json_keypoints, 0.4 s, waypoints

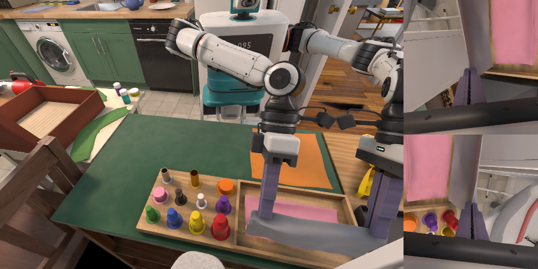R 710 -33 167, 57 -11 -82, 80 -16 58, 2. L 749 164 167, 57 -11 -82, -80 16 -58, 2. Base. Camera 873 -146 553, -71 -3 -70, 0 100 -5
{"right": {"points": [642.6, -18.9, 264.6, 701.5, -30.8, 160.2, 719.3, -34.4, 173.0]}, "left": {"points": [680.8, 177.3, 265.3, 740.1, 165.5, 161.0, 757.9, 162.0, 173.9]}, "base": [0.0, 0.0, 0.000]}

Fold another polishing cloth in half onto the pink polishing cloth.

{"right": {"points": [639.2, -15.8, 240.3, 699.1, -28.2, 136.6, 715.1, -31.4, 148.2]}, "left": {"points": [678.2, 179.6, 241.8, 738.5, 167.9, 138.2, 754.5, 164.7, 149.8]}}
